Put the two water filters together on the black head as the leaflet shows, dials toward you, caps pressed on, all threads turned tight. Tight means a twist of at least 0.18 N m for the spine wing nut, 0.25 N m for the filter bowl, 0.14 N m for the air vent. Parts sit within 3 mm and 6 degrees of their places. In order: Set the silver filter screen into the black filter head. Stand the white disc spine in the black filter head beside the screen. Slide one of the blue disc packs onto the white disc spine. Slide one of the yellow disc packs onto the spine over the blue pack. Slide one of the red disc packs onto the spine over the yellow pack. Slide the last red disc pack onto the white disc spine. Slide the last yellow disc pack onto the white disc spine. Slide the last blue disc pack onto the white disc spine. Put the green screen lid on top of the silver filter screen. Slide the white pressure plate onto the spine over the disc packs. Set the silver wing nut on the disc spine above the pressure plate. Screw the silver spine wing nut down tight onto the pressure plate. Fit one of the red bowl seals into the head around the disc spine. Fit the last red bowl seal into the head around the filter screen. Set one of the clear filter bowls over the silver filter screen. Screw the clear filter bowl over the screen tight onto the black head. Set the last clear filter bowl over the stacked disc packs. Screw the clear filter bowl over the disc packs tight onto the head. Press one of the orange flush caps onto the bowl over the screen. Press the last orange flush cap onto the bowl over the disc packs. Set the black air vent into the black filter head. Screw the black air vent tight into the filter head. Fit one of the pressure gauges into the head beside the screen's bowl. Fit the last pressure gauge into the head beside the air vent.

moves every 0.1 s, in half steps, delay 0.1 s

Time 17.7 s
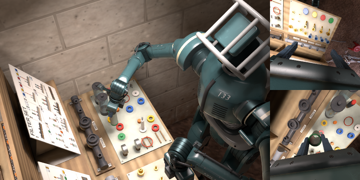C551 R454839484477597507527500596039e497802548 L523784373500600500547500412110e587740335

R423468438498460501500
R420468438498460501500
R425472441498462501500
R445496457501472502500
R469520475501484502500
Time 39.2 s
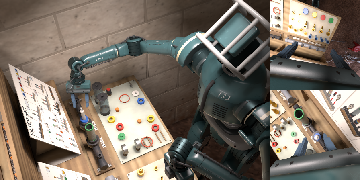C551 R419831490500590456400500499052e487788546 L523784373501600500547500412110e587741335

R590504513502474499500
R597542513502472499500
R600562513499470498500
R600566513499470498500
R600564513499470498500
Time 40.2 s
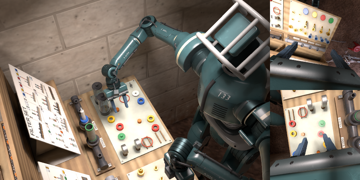C551 R469852497520590462412499452052e506779570 L523784373501600500547500412110e587741335

R595562516500472500500
R596562515500472500500
R596562515500472500500
R593558513500472500500
R574546511500478500500
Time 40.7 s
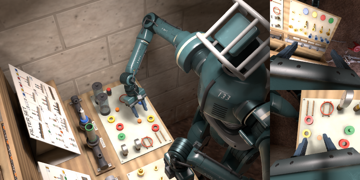C551 R493869501529590468427499432052e509777573 L523784373501600500547500412110e587741335

R553534508502484499500
R528518506
hold
R500500500500500500500
hold
R498504501
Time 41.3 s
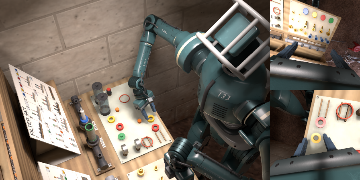C551 R503875503532590472434499425052e511779573 L523784373501600500547500412110e587741335

R498518501
R500534500
R501540497
R500536500
R500522500
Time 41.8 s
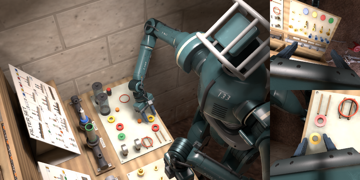C551 R503881503532590471434500425052e511784572 L523784373501600500547500412110e587741335

hold
hold
R500498500500500500484
hold
hold
hold
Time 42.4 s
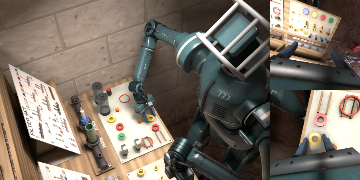C551 R503883503532590472434500425042e512786572 L523784373501600500547500412110e587741335

hold
hold
R493476500500502500500
R479450497500506500500
R448436491500518500500
R422438487500528500500
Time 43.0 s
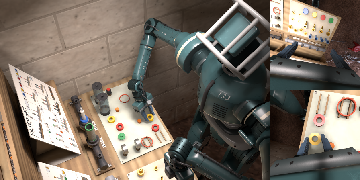C551 R501878503531590471433500426039e511782572 L523784373501600500547500412110e587741335

R406440485500534500500
R404440485500534500500
R402440483500534500500
R404442485500534500500
R404442485498534501500
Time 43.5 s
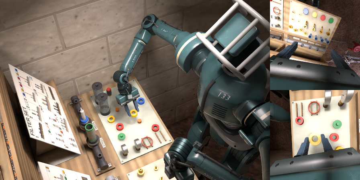C551 R478862499522590464415500448039e508778572 L523784373501600500547500412110e587741335

R404442485500534500500
R402440486500534500500
R402440486500534500500
R402440486500534500500
R402440486501534502500
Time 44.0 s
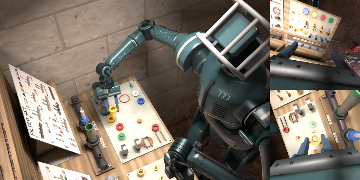C551 R453847495511590458403501476039e503782567 L523784373500600500547500412110e587741335

R403442487501534502500
R403440487498534501500
R403440487498534501500
R406446488501534502500
R432480492501524502500
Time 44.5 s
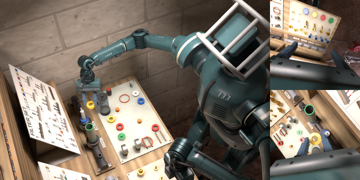C551 R428831491498590456400501506039e493786555 L523784373500600500547500412110e587741335

R461512495501514502500
R483520499
hold
hold
hold
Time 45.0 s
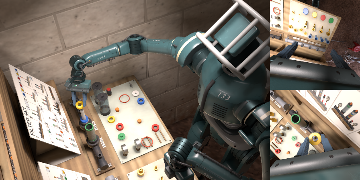C551 R418830490493590458402501518039e488787548 L523784373501600500547500412110e587741335

hold
R501520502
R501538502
R501546502
R500544500
R500540500
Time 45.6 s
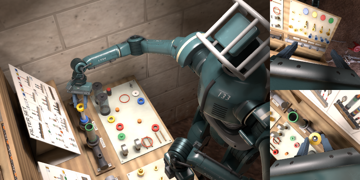C551 R418836490493590458402500518039e489789548 L523784373501600500547500412110e587741335

R500538500
R500544500
R500556500500502500500
R500558500
R501556502
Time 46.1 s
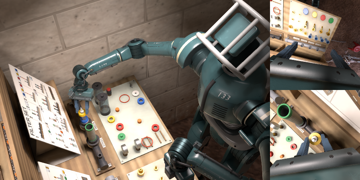C551 R418848490492590458402500519039e490793546 L523784373500600500547500412110e587741335

R500542500
R500528500
R500514500
hold
hold
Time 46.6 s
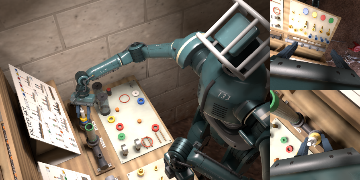C551 R418857490492590458402500519039e491796544 L523784373500600500547500412110e587741335

hold
R500502500500500500513
hold
hold
hold
hold
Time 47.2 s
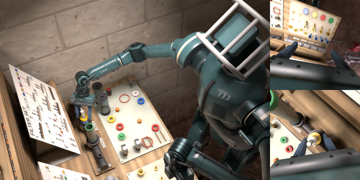C551 R418857490492590458402500519052e491797544 L523784373501600500547500412110e587741335

hold
R500470500
R500436500
R498404501
R503394501
R516392502
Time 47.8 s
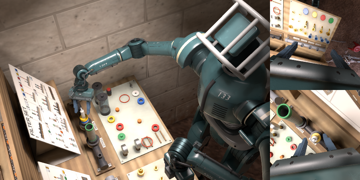C551 R418843490492590457402500519052e490792547 L523784373501600500547500412110e587741335

R534408501
R563462501
R588518502
R599558501
R595568502499498498500
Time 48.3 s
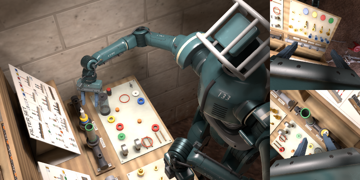C551 R432832491491590458402500519052e495785559 L523784373501600500547500412110e587741335

R594574500
R589576501
R583582503
R572590503
R550600503
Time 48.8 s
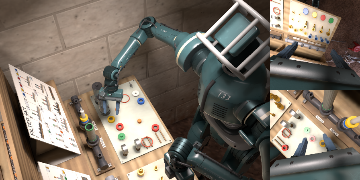C551 R455852491492590458402500519052e505780570 L523784373501600500547500412110e587741335

R532604501
R514588500
R504566499
R500536500
hold
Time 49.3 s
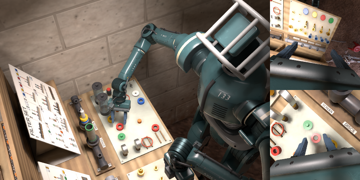C551 R461874492492590458402501519052e508789568 L523784373500600500547500412110e587741335

hold
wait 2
R500518500
R500536500
R500542500
R500534500
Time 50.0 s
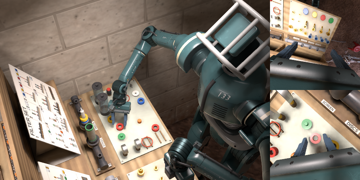C551 R461878492492590458402500519052e508792566 L523784373500600500547500412110e587741335

R500520500
hold
R498500501
R500500500500500500484
hold
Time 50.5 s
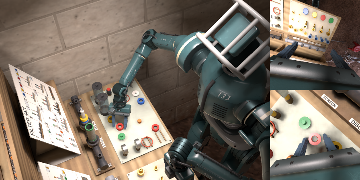C551 R461883492492590458402500519052e508795564 L523784373501600500547500412110e587741335

R500500500
hold
hold
hold
R500472500
R500442500
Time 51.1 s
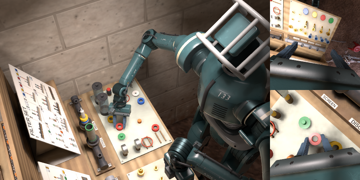C551 R461883492492590458402501519039e508795564 L523784373501600500547500412110e587741335

R496412501
R494400499
R481396500
R468400499500498500500
R446408498500496500500
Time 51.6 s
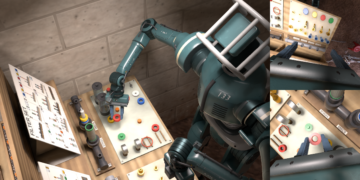C551 R458859492492590458402500519039e507783570 L523784373501600500547500412110e587741335

R428420497
R417430497499496498500
R411436496500494500500
R410440497500494500500
R408438499500494500500
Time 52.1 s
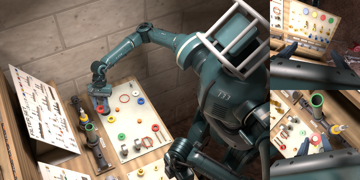C551 R439839491494590457401501514039e501784564 L523784373500600500547500412110e587741335

R410438497
R414446497501496502500
R438478498501496502500
R464510500
R484520501
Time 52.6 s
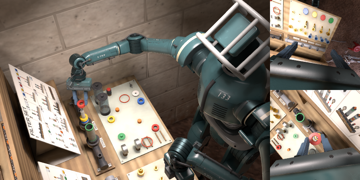C551 R419828490497590457400501510039e488786549 L523784372500600500547500412110e587741335

hold
hold
hold
R501522502
R501542502
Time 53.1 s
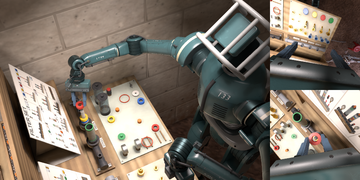C551 R418830490496590457400500510039e488787547 L523784373500600500547500412110e587741335

R502550499
R500544500
R500544500
R500546500
R500554500
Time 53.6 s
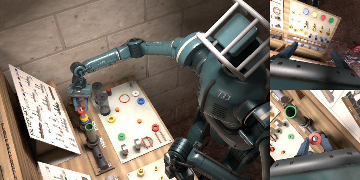C551 R418842490496590457400500510039e489791546 L523784373500600500547500412110e587741335

R500556500
R500548500
R500532500
R500516500
hold
